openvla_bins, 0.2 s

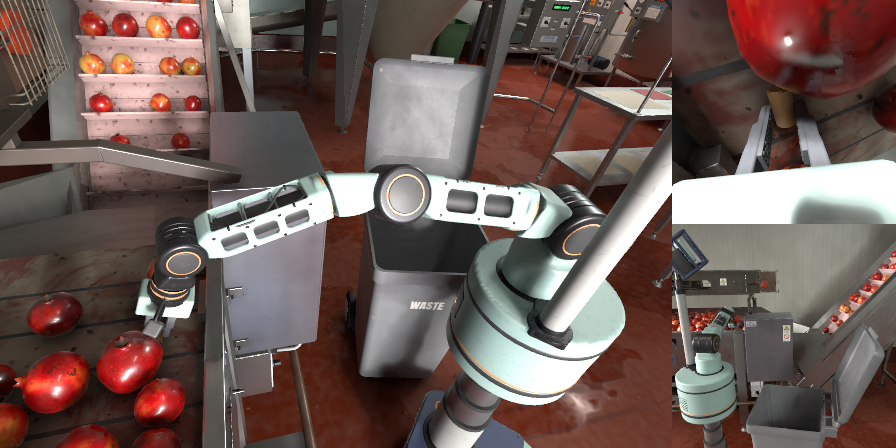R -346 213 702, -42 76 49, -87 -19 -45, 22. Camera 1710, 8 -78 -61

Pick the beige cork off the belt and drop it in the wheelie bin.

128 127 127 128 128 128 52
